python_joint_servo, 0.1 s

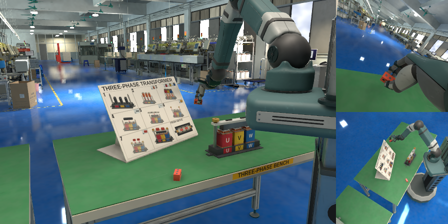R joints 50 47 105 -27 20, 497 -478 149, 37 -12 -92, 38 -89 27, 15, tips 14 31 124, 24 61 126, 6 60 125. Torso joints 716. Base. Camera 33 873 416, 42 -88 -23, -90 -43 -1
arm.servo_j([0.870, 0.821, 1.838, -0.476, 0.358])
arm.gripper.move(0.015)
arm.move_thumb(0.014, 0.031, 0.124)
arm.move_index(0.024, 0.061, 0.126)
arm.move_middle(0.006, 0.060, 0.125)
torso.move(0.716)
base.move(0.000, 0.000, 0.000)

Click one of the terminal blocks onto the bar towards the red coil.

arm.servo_j([0.870, 0.820, 1.838, -0.474, 0.358])
arm.gripper.move(0.000)
arm.move_thumb(0.018, 0.056, 0.115)
arm.move_index(0.022, 0.048, 0.121)
arm.move_middle(0.005, 0.047, 0.119)
base.move(-0.001, 0.000, 0.003)
